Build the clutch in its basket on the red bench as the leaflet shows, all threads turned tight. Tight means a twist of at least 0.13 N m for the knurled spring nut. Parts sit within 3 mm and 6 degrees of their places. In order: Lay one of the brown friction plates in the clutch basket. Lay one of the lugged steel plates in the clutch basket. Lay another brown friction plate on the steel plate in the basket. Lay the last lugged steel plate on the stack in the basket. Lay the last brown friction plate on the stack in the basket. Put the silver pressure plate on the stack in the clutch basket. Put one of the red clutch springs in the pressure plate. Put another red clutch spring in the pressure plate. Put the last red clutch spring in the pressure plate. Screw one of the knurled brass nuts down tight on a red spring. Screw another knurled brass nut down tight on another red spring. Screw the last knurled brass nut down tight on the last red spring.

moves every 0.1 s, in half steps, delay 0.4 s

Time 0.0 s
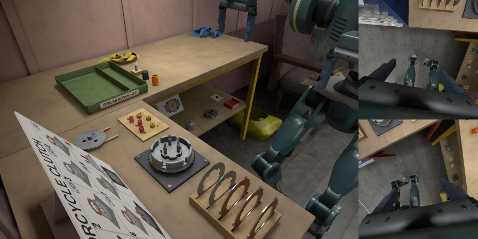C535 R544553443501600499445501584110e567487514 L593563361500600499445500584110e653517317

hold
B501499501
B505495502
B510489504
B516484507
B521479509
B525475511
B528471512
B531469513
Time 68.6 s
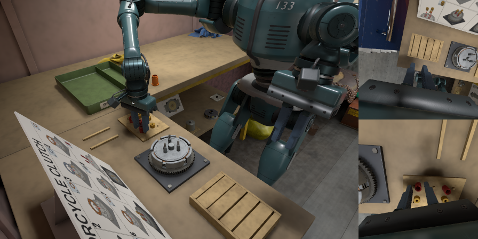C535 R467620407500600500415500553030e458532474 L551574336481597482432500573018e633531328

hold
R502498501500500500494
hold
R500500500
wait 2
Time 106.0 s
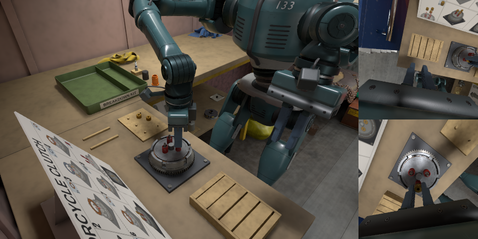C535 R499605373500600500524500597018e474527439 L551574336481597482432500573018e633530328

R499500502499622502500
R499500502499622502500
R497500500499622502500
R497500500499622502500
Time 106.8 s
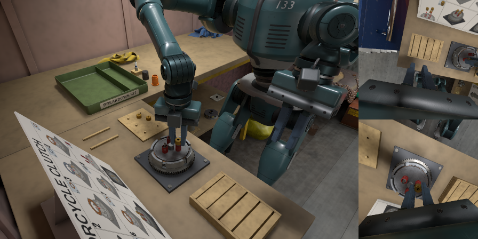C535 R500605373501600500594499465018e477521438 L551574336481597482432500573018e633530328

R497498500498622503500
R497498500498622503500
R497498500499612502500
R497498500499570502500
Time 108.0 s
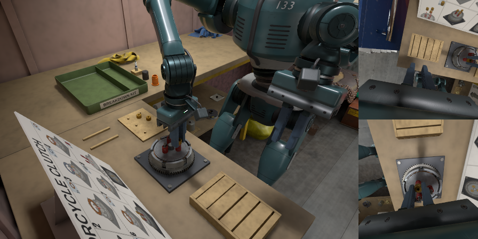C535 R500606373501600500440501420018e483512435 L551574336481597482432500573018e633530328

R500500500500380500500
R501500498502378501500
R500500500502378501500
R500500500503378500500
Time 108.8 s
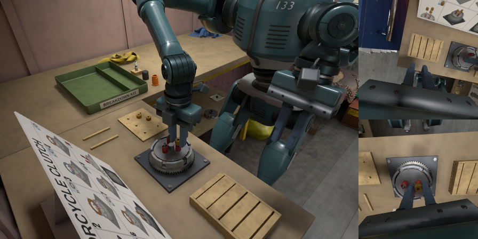C535 R499605373500600500591500457024e476521438 L551574336481597482432500573018e633530328

R500500500503378500500
R500500500503378500500
R500500500502380501500
R501500498500380500500e497510500
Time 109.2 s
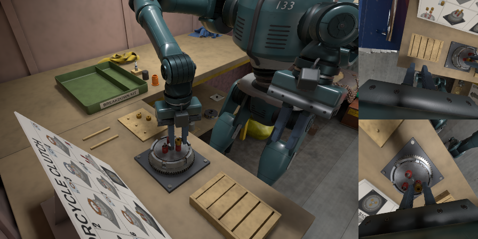C535 R499605373500600499589500545024e475525439 L551574336481597482432500573018e633530328

R500500500501378498500
R500500500503378500500
R500500500502378501500
R500500500502378501500
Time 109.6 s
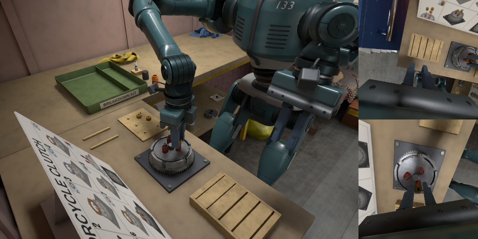C535 R499605373500600500532500595024e474528440 L551574336481597482432500573018e633530328

R500500500503380500500e499504502
R500502500503380500500
R501500498500394500476
R500500500500478500500
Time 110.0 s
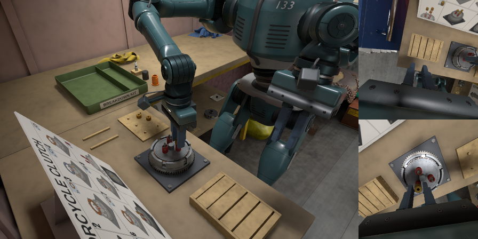C535 R499605373500600500445500584024e473530440 L551574336481597482432500573018e633530328

R500500500500568500500
R500500500498612499500
R500500500497622500500e503484500
R500500500499622502500
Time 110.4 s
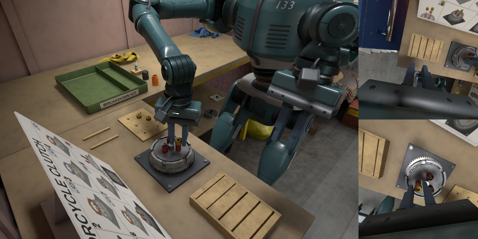C535 R499605373500600500401500514019e473532440 L551574336481597482432500573018e633530328

R500500500500622500500
R500500500498622499500
R500500500497622500500e504484498
R500500500497622500500
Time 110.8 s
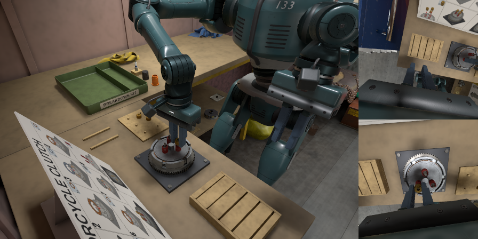C535 R499605373500600500439500579018e473530440 L551574336481597482432500573018e633530328

R500500500497622500500
R500500500497622500500
R500500500497622500500e507480498
R500500500497622500500
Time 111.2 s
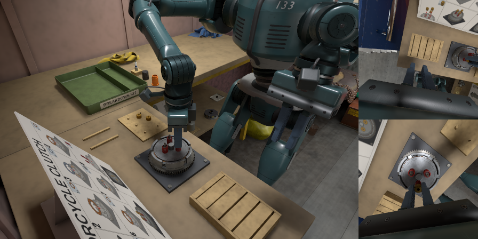C535 R499606373500600500524500597018e474527439 L551574336481597482432500573018e633530328

R500500500499622502500
R498500499499620502500
R498500499498620503500
R497500500498622503500
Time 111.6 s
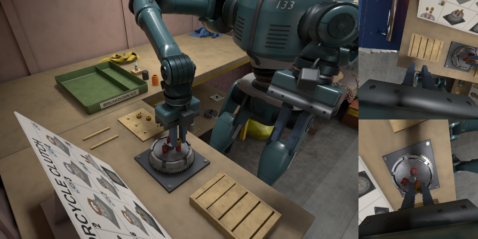C535 R499606373501600500586499551018e475525439 L551574336481597482432500573018e633530328

R497500500499622502500e514472495
R497500500499622502500
R497500500499622502500
R497500500499622502500
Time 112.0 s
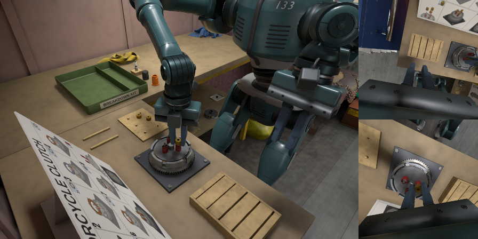C535 R500606373501600500589499455018e477521438 L551574336481597482432500573018e633530328

R497500500499622502500
R497500500499622502500
R496500502499606502510
R496500502499524502506
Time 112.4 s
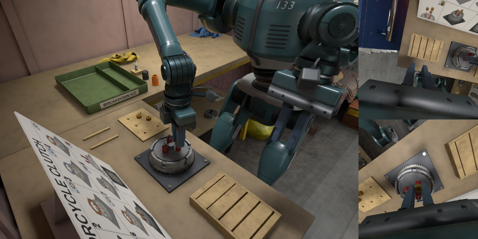C535 R500606373501600500531500405018e479517437 L551574336481597482432500573018e633530328

R497500500499436502500
R500500500502392501500
R501500498502384501500
R501500498502384501500
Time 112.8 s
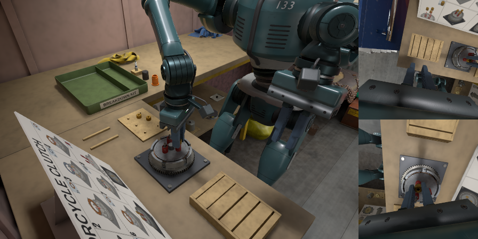C535 R499606373501600500446500416024e482513436 L551574336481597482432500573018e633530328

R500500500501386498500
R502500501501384498500
R500500500500384500500e492512504
R500500500502384501500
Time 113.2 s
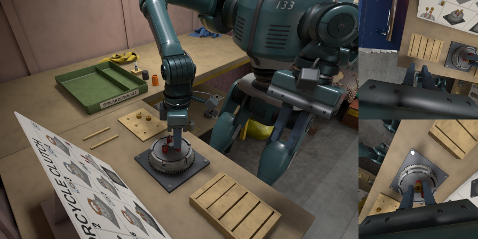C535 R499606373500600500520500402024e479517437 L551574336481597482432500573018e633530328

R501500498502384501500
R500502500502384501500
R500500500501384498500
R500500500501384498500
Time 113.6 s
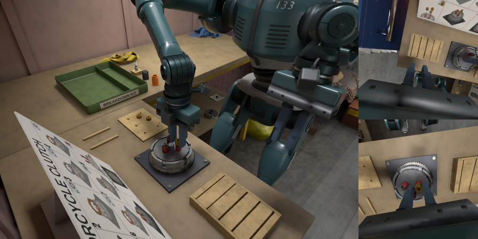C535 R499606373500600500587499451024e477521438 L551574336481597482432500573018e633530328

R500500500502384501500
R503500500502384501500
R502500501503384500500
R500500500501384498500e497510500
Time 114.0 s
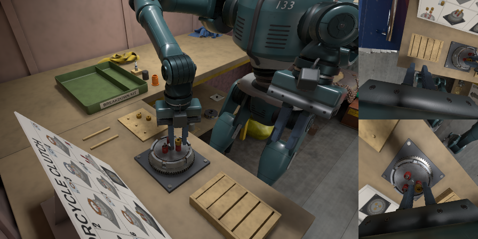C535 R499606373501600500594499533024e475525439 L551574336481597482432500573018e633530328

R498500499500384500500
R500500500502384501500
R502500501503384500500
R500502500503384500500
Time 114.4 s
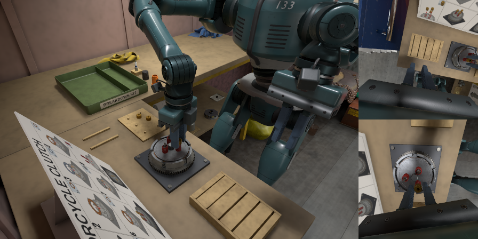C535 R499606373500600500536500593024e474528440 L551574336481597482432500573018e633530328

R500500500500384500500
R500500500500384500500e498502503
R500500500502392501500
R501500498502430501500
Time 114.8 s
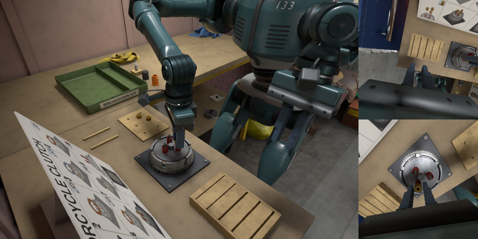C535 R499606373500600500463500593024e473530440 L551574336481597482432500573018e633530328

hold
R500500500
hold
R500500500500492500500
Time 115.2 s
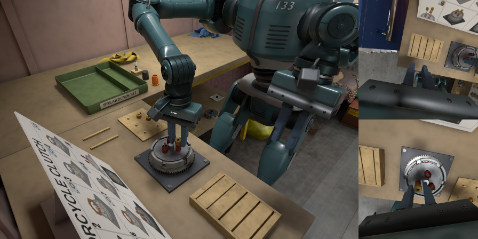C535 R499606373500600500404500528024e473531440 L551574336481597482432500573018e633531328

R500500500500452500500
R500500500501426498476
R500500500500486500500
R500500500500570500500
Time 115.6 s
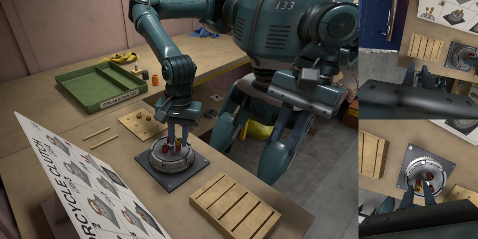C535 R499606373500600500403500523024e473531440 L551574336481597482432500573018e633531328

R500500500500612500500
R500500500500620500500e504484498
R500500500499622502500
R500500500497622500500
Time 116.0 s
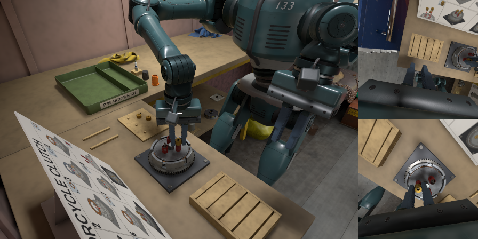C535 R499606373501600499400501497018e472532441 L551574336481597482432500573018e633531328

R500500500497620500500
R500500500497620500500
R500500500497622500500e504486498
R500500500497622500500
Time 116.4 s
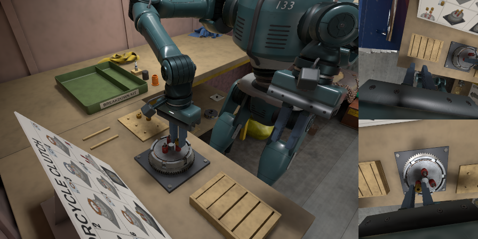C535 R499606373500600500433500574018e473530440 L551574336481597482432500573018e633530328

R500500500497620500500
R500500500497620500500
R500500500497622500500e506484495
R500500500497622500500
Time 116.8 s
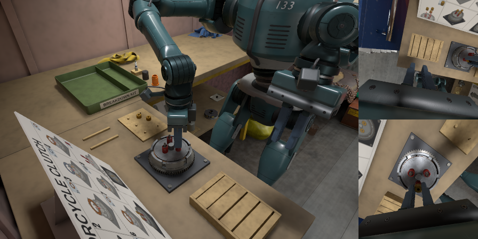C535 R499606373500600500526500596018e474527439 L551574336481597482432500573018e633531328

R500500500497622500500
R498500499499620502500e509482494
R497500500499620502500
R497500500499622502500
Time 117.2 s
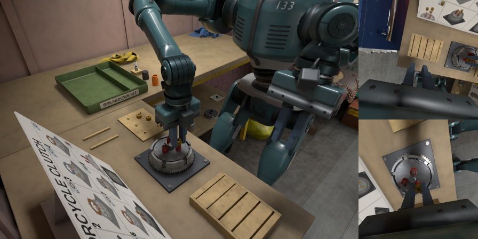C535 R499606373501600500587499550018e475526439 L551574336481597482432500573018e633530328

R497500500499622502500
R497500500499620502500e515474494
R497500500499620502500
R497500500499622502500
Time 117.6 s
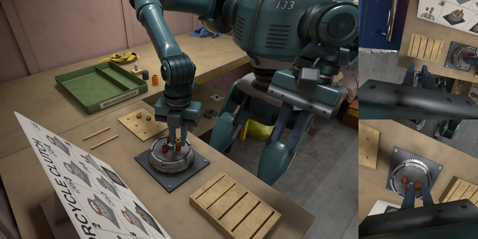C535 R500606373501600500593499464018e476522438 L551574336481597482432500573018e633530328

R497500500499622502500
R497500500499620502500
R496500502499620502500
R496500502499604502510
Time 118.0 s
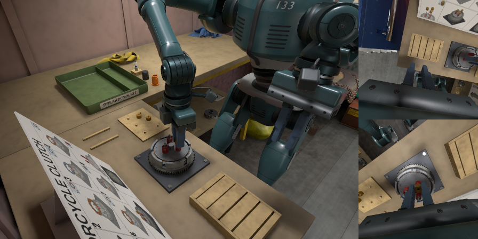C535 R500606373501600500519500402018e480517437 L551574336481597482432500573018e633530328

R496500502499522502506
R497500500500434503500
R500500500502388501500
R501500498502380501500
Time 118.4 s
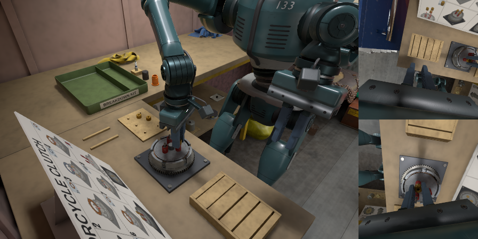C535 R500606373501600500437501422018e483512435 L551574336481597482432500573018e633530328

R500500500500378500500
R502502501501380498500
R500502500503380500500e490518503
R501500498502378501500
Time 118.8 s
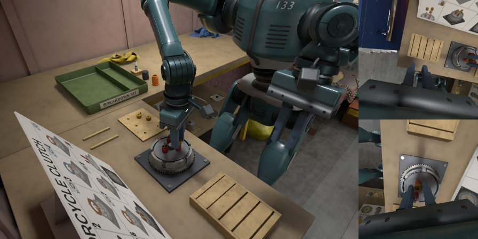C535 R499606373500600500478500402024e480516436 L551574336481597482432500573018e633530328

R501500498500378500500
R500500500501380498500
R500500500503380500500
R500500500502380501500
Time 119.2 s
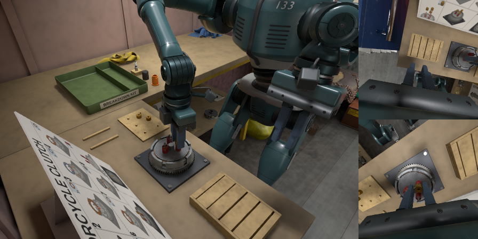C535 R499606373500600500553500415024e478519437 L551574336481597482432500573018e633530328

R500500500500378500500
R500500500500378500500
R500500500503378500500e498510499
R502502501503378500500
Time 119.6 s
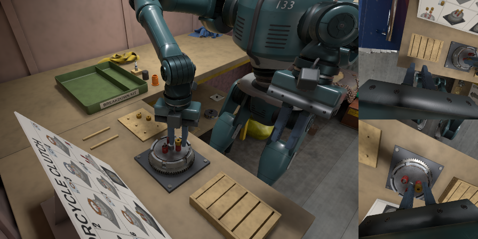C535 R499606373500600500600500500024e475525439 L551574336481597482432500573018e633530328

R501500498500380500500
R500500500500380500500
R500500500502378501500
R500500500503378500500
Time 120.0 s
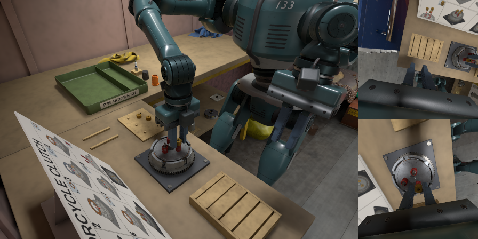C535 R499606373500600500563500578024e474527439 L551574336481597482432500573018e633530328

R500500500503380500500
R500500500502380501500e499504502
R500500500502380501500
R500500500503378500500
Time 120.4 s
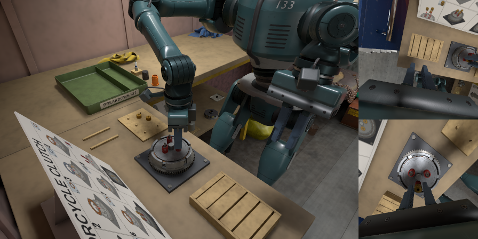C535 R499606373500600499478501598024e473530440 L551574336481597482432500573018e633530328

R500500500501378498500
R500500500500388500500
R500500500502430501500
R500500500502474501500
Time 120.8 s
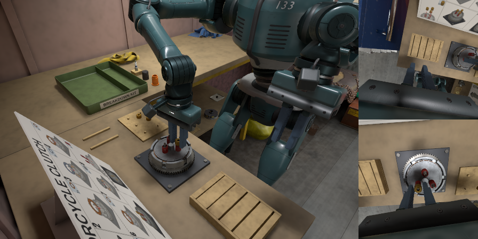C535 R499606373500600500410500544024e473532440 L551574336481597482432500573018e633530328

R501500498500496500500
hold
R500500500500508500477
R500500500500550500500
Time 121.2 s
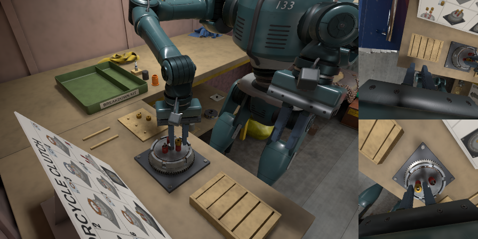C535 R499606373500600500402500483024e472533441 L551574336481597482432500573018e633530328

R500500500498596499500e502490497
R500500500497616500500
R500500500497620500500
R500500500497622500500
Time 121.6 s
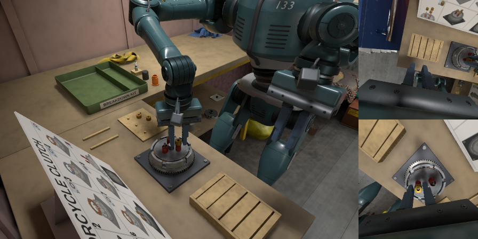C535 R499606373500600500402500483021e472533440 L551574336481597482432500573018e633530328

R500500500498622499500e503486500
R500500500498622499500
R500500500497622500500
R500500500497622500500
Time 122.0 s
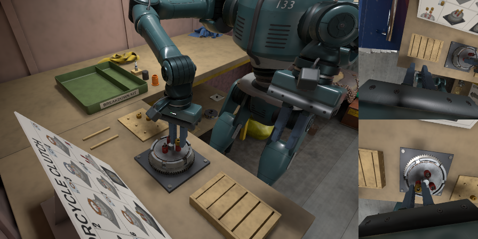C535 R499606373500600500425500566018e473531440 L551574336481597482432500573018e633530328

R500500500497622500500
R500500500497622500500e505484496
R500500500497622500500
R500500500497620500500
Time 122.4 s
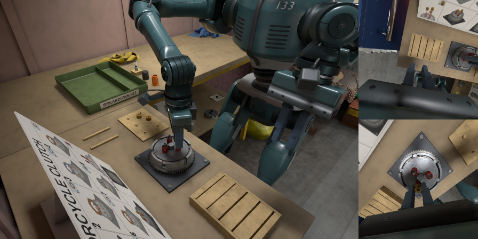C535 R499606373500600500494500600018e473529440 L551574336481597482432500573018e633530328

R500500500497622500500
R500500500497622500500e508478496
R498500499499622502500
R497500500499622502500
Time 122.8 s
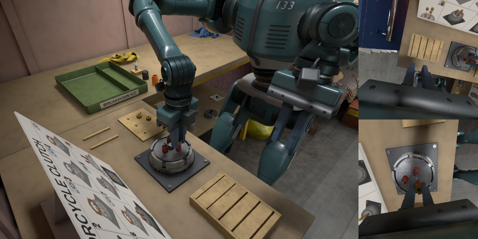C535 R499606373501600500581499558018e475526439 L551574336481597482432500573018e633530328

R497500500499622502500
R497500500499622502500
R497500500499616502500
R497500500499590502500
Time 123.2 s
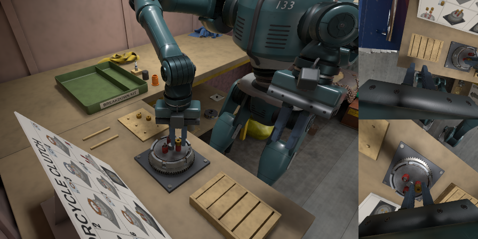C535 R500606373501600500599499484018e476523438 L551574336481597482432500573018e633530328

R500500500500458500500
hold
hold
hold
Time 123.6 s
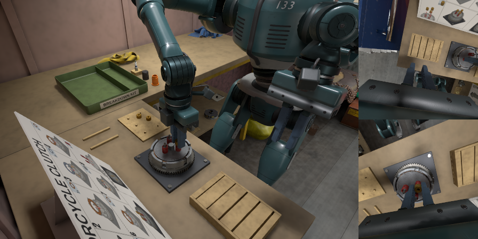C535 R500606373501600500551499414018e477520438 L551574336481597482432500573018e633530328

hold
R502500501501544498500
R502500501501590498500
R500500500500608500500e513480492
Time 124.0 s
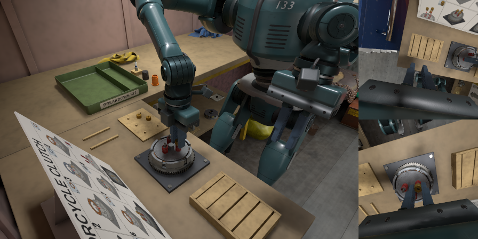C535 R499606372501600499566499424018e477521438 L551574336481597482432500573018e633530328

R500500500500602500500
R499500502500566500500
hold
hold
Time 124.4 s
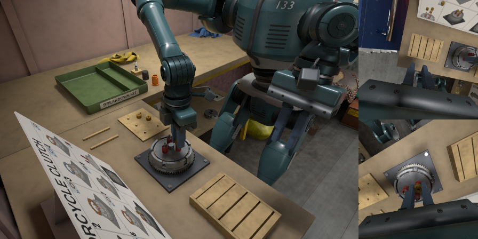C535 R500606373501600500539499408018e477520438 L551574336481597482432500573018e633530328

hold
R500500500500502500510
R500500500500502500506
hold
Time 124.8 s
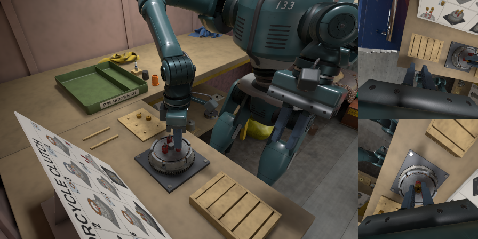C535 R500606373501600500492500400018e479517437 L551574336481597482432500573018e633530328

R500500500
R500492500502482501500
R500480500502450501500
R496466505500428500500
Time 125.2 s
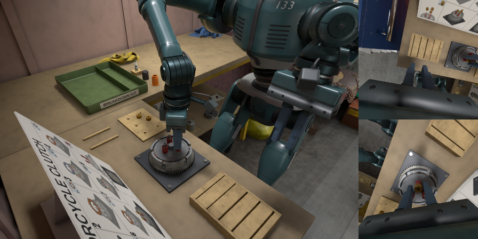C535 R500606373502600500491500400026e479517437 L551574336481597482432500573018e633530328

R490456520500420500500
R475462544500420500500
R461480573501420498500
R450496595501418498506
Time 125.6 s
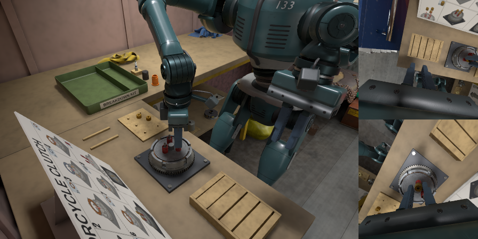C535 R500604373501600500508500400024e479517437 L551574336481597482432500573018e633530328

R447502602501418498500e453494600
R447500602502420501500
R448498601502420501500
R448502601503420500500
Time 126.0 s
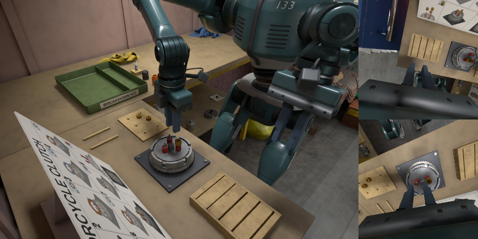C535 R493597384501600500568499427024e469515453 L551574336481597482432500573018e633530328

R445508601503420500500
R452522592503418500500
R461546576501418498500
R473562550501418498500
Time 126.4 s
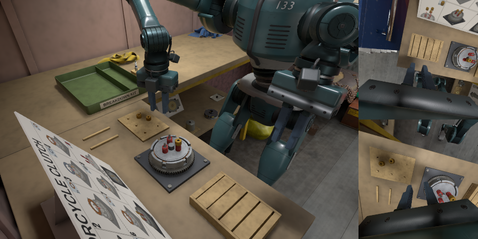C535 R481597406500600500598500478030e461515477 L551574336481597483432500573018e633530328

R489562522503418500500e491544516
R496550505502436501500
R500538500500470500500
R501524498
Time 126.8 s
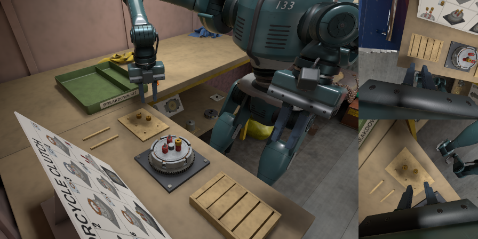C535 R472602423500600500595500530030e459520492 L551574336481597482432500573018e633530328

R501510498500500500500
hold
R500498500
hold
